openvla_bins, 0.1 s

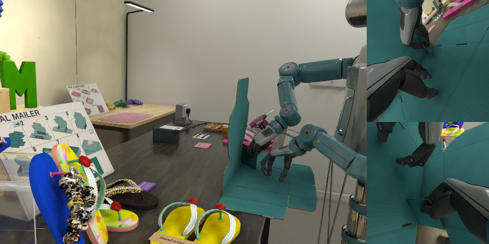R 289 140 1352, -33 76 56, -82 7 -57, 0, tips 16 39 123, 22 51 126, 6 50 123. L 350 201 1223, -12 95 27, 72 27 -64, 39, tips 15 -26 127, 20 -75 127, 4 -85 125. Base. Camera 1337, 4 -98 -19

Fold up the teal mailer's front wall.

128 128 128 128 128 128 0 126 128 128 128 128 128 128 128 128 136 126 122 136 133 136 180 127 141 128 128 121 127 128 125 128 128 128 128
